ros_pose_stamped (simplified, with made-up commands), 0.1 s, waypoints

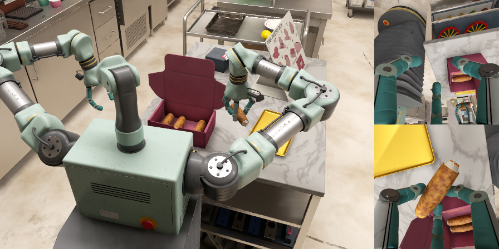R 463 -220 142, 8 -6 -100, -50 86 -9, 34, tips 0 -29 146, 19 14 145, -19 14 145. L 403 254 159, -3 -34 -94, 97 23 -11, 60, tips 0 38 146, 33 -19 147, -33 -19 147. Base. Camera -523 -270 867, 76 18 -62, 23 -97 0
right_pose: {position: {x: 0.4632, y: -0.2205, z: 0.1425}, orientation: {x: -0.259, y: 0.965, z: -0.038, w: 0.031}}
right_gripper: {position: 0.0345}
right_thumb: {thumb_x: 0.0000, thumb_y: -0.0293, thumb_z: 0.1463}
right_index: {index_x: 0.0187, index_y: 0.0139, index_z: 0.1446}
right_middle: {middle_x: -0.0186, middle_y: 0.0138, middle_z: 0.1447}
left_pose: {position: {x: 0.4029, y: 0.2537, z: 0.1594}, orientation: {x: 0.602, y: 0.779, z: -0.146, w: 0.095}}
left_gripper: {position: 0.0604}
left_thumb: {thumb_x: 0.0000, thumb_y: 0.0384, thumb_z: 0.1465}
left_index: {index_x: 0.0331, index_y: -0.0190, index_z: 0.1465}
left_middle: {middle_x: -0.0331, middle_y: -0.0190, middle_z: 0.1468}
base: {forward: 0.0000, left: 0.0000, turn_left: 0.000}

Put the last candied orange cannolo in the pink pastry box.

right_pose: {position: {x: 0.4659, y: -0.1462, z: 0.1435}, orientation: {x: -0.140, y: 0.990, z: -0.021, w: 0.019}}
right_gripper: {position: 0.0201}
right_thumb: {thumb_x: 0.0000, thumb_y: -0.0204, thumb_z: 0.1435}
right_index: {index_x: 0.0139, index_y: 0.0086, index_z: 0.1424}
right_middle: {middle_x: -0.0137, middle_y: 0.0084, middle_z: 0.1425}
left_pose: {position: {x: 0.4032, y: 0.2545, z: 0.1590}, orientation: {x: 0.601, y: 0.780, z: -0.149, w: 0.093}}
left_gripper: {position: 0.0598}
left_index: {index_x: 0.0332, index_y: -0.0189, index_z: 0.1465}
left_middle: {middle_x: -0.0332, middle_y: -0.0190, middle_z: 0.1467}
base: {forward: 0.0000, left: 0.0001, turn_left: 0.000}
